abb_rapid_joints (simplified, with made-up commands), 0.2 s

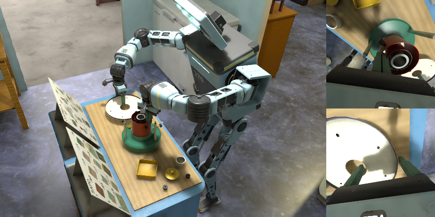R joints 94 56 -94 97 81 -76 42, 480 -333 64, -1 1 -100, 0 -100 -1, 98. L joints 117 19 -104 98 -83 78 -70, 454 45 177, 0 0 -100, 53 -85 0, 2. Torso joints 473. Base. Camera 937 1118 1247, -36 -68 -64, -89 45 2
T_ROB_R: MoveAbsJ [94.2,56.2,-94.1,97.1,80.9,-75.9,42.2], v10, fine, tool0;
T_ROB_R: g_MoveTo 97.9;
T_ROB_L: MoveAbsJ [116.6,19.1,-104.0,98.4,-83.2,77.7,-70.1], v10, fine, tool0;
T_ROB_L: g_MoveTo 1.8;
Set_torso [472.6];
Set_base [0.0,0.0,0.0];

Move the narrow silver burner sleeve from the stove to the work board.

T_ROB_R: MoveAbsJ [95.4,56.8,-93.3,98.3,81.7,-77.6,42.5], v80, fine, tool0;
T_ROB_R: g_MoveTo 97.4;
T_ROB_L: MoveAbsJ [117.5,19.3,-103.2,98.5,-82.2,78.7,-70.4], v60, fine, tool0;
T_ROB_L: g_MoveTo 0.0;
